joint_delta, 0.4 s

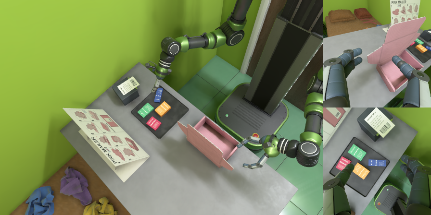R joints 24 4 108 23 -74 110, 551 -420 193, 23 -38 -90, -79 -61 5, 108, tips 0 -63 146, 12 62 147, -12 62 146. L joints 16 5 99 71 -99 31, 602 167 252, 72 -51 -47, -57 -82 0, 68, tips 0 44 145, 12 -42 147, -12 -42 147. Torso joints 758. Base. Camera 948 182 1304, -24 -37 -90, -68 72 -12

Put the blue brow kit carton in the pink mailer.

R503487372524629438501t500500500i500500500m500500501 L500500500500500500499t500500500i500500500m500500500 B500500500
